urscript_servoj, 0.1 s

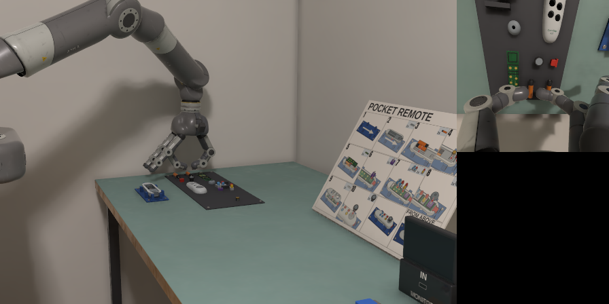R joints -13 61 28 67 -46 72 -157, 661 322 29, -5 -1 -100, -100 3 5, 12, tips 0 -19 158, 30 123 158, 0 16 160, -30 124 158. Torso joints 713. Camera 79 -1279 404, 40 90 -19, 91 -41 -1
servoj([-0.2256, 1.0588, 0.4814, 1.1622, -0.8064, 1.2619, -2.7328])
rq_move(234)
set_thumb([0.000, -0.019, 0.158])
set_index([0.030, 0.123, 0.158])
set_middle([0.000, 0.016, 0.160])
set_ring([-0.030, 0.124, 0.158])
set_torso([0.713])

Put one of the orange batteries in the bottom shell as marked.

servoj([-0.2234, 1.0559, 0.4823, 1.1678, -0.8055, 1.2556, -2.7294])
set_index([0.030, 0.125, 0.157])
set_middle([0.000, 0.017, 0.160])
set_ring([-0.030, 0.126, 0.156])
